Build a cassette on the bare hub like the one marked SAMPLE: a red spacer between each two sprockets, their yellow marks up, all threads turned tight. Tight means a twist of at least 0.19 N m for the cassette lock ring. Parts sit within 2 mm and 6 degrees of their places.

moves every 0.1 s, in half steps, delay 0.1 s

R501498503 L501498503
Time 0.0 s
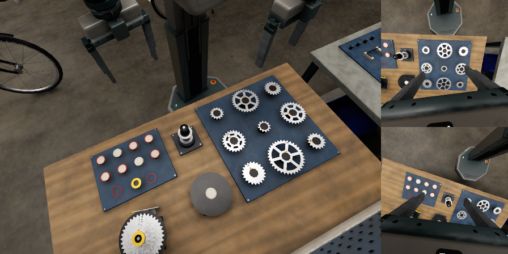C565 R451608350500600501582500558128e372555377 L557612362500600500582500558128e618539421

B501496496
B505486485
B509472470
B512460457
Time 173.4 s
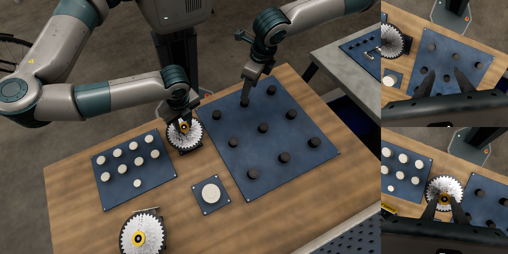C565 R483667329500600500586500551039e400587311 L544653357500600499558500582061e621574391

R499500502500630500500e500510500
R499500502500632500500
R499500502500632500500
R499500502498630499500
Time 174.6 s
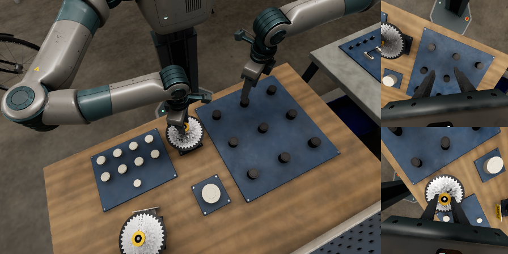C565 R483668329500600500467500405039e399594312 L544653357500600499558500582061e621574391

R499500502500630500500
R499500502500630500500e503516502
R499500502500630500500
R499500502500632500500
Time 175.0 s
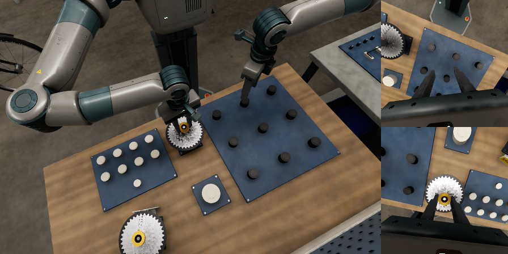C565 R483668329500600500405500467039e399598312 L544653357500600499558500582061e621574390

R499500502500632500500e499514502
R499500502500630500500
R499500502500626500500
R499500502500608500500
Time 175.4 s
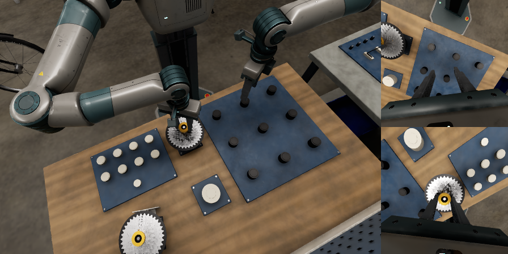C565 R483668329500600500407500537039e399600312 L544653357500600499558500582061e621574390

R499500502498582499500
R499500502498548499500
hold
hold
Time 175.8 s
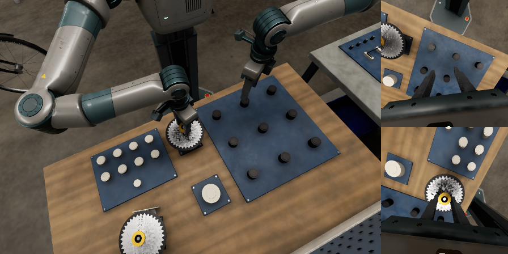C565 R483668329500600500441500581039e399602313 L544653357500600499558500582061e621574390

hold
R499500502500478500512
R499500502500452500500e497490498
R499500502498418499500
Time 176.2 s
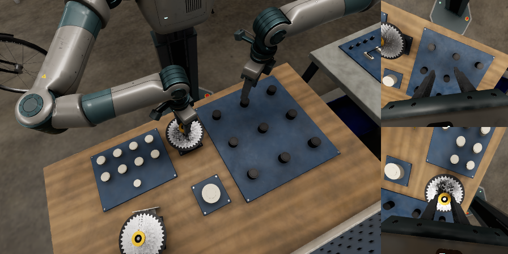C565 R483668329500600500440500580039e399602313 L544653357500600499558500582061e621574390

R499500502498392499500
R499500502500376500500
R499500502500370500500e499484497
R499498502500370500500
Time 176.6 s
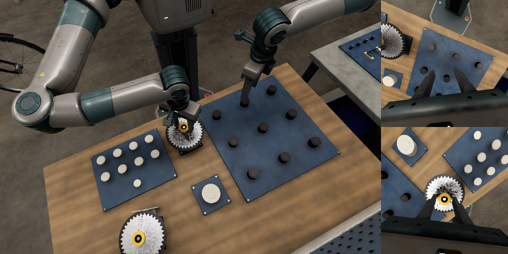C565 R483668329500600500405500533051e399600313 L544653357500600499558500582061e621574390

R501496503498370499500
R501496503500370500500
R499498502500370500500e504482498
R499500502500370500500
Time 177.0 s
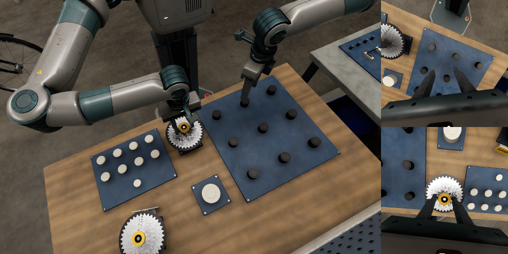C565 R483668329500600500411500454051e399597312 L544653357500600499558500582061e621574390

R499498502500370500500
R499498502500368500500
R499498502500368500500e501486498
R501498503500370500500
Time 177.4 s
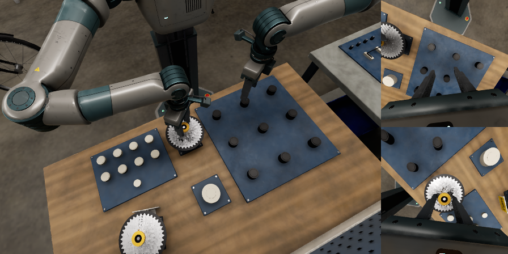C565 R482668329500600500482500402051e400594312 L544653357500600499558500582061e621574390

R501498503500370500500
R499498502500370500500e501484498
R499498502500370500500
R499498502500370500500
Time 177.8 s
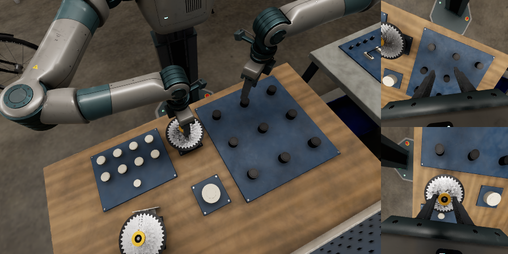C565 R483668329500600500559500419051e400591311 L544653357500600499558500582061e621574390

R499498502500370500500
R499498502500370500500e506484499
R499498502499370502500
R501498503499370502500
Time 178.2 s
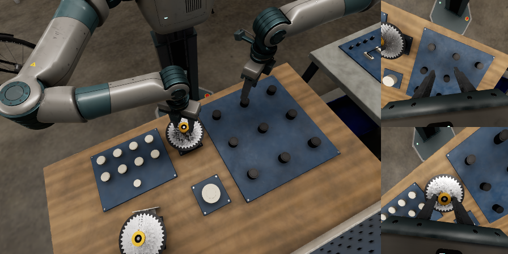C565 R482668329500600500597500477051e400589311 L544653357500600499558500582061e621574390

R501498503500370500500
R501498503500370500500
R498498503500370500500e503490499
R498498503500370500500
